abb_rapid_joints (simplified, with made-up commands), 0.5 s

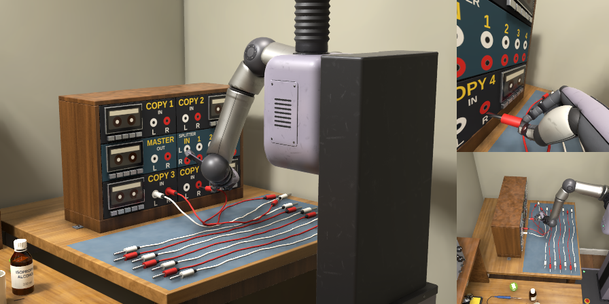R joints 106 6 15 95 58 71 29, 562 -228 875, 69 -17 -70, -3 -98 21, 0, tips 12 30 105, 14 45 106, 6 38 53, -9 36 46. Torso joints 820. Base. Camera -802 1023 1334, 71 -68 -19, -69 -72 0
MoveAbsJ [105.5,5.6,15.0,94.7,58.3,70.8,29.0], v10, fine, tool0;
g_MoveTo 0.0;
Set_thumb [11.9,30.0,104.5];
Set_index [13.6,45.1,105.7];
Set_middle [5.7,37.9,53.0];
Set_ring [-9.0,36.0,46.4];
Set_torso [819.8];
Set_base [0.0,0.0,0.0];

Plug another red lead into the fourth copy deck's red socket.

MoveAbsJ [101.5,4.5,16.7,84.5,62.9,71.8,26.0], v100, fine, tool0;
Set_thumb [13.6,39.3,101.6];
Set_index [15.3,35.8,101.9];
Set_middle [5.7,38.0,52.9];
Set_ring [-9.0,36.0,46.3];
Set_base [0.1,0.0,0.0];
